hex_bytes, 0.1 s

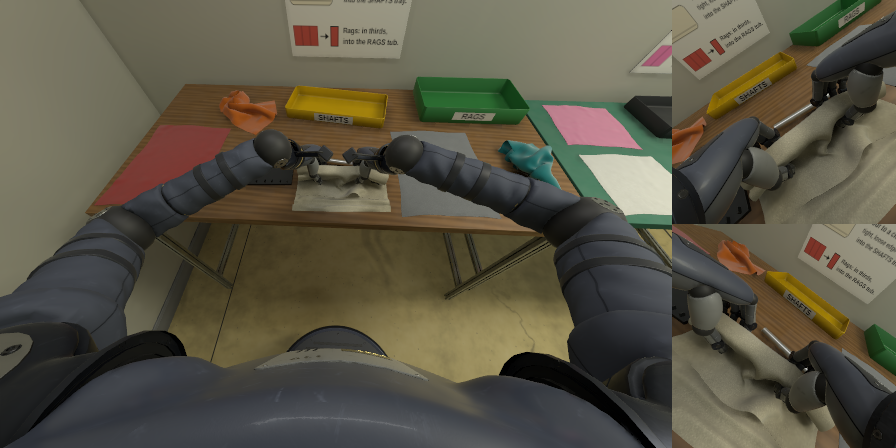R 63 481 454, -20 98 4, -15 -7 99, 5, tips 17 41 122, 21 63 125, 4 58 124, -12 57 122, -28 60 109. L -45 481 460, 21 98 1, -26 6 -96, 10, tips 15 -34 124, 21 -61 125, 4 -57 125, -13 -53 122, -27 -55 109. Base. Head 3 58. Camera 1351, 0 85 53, 100 0 0

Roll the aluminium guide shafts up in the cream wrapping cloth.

8057FE80680280080DFFF7FB7D08118048208078008177FF80081A8008008138007FE7FE804800800800E838018198088017F28018007F18088007D98007FF7D9800800800800800800
